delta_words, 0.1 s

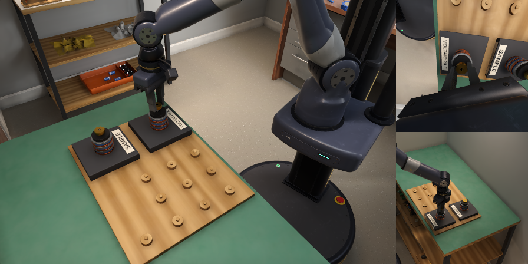R -116 540 707, 1 100 0, -52 0 -85, 26. Base. Camera 656, 0 68 74, 100 -1 0

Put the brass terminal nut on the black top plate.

R left 1 down 5 tipaway 0 close 14 B500500500
